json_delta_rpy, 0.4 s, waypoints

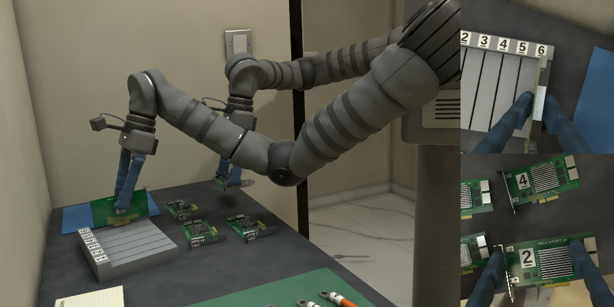R 498 85 80, 17 18 -97, 67 -74 -2, 83. L 657 305 77, 22 31 -93, 81 -59 -1, 11. Camera 74 974 376, 41 -88 -24, -91 -40 -8

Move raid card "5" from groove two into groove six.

{"right": {"position": {"x": -0.1, "y": 0.0, "z": 0.2}, "grip": 0.56}, "left": {"position": {"x": 0.1, "y": -0.4, "z": -8.1}, "rotation": {"roll": -0.4, "pitch": 0.1, "yaw": 0.0}, "grip": 0.00}}
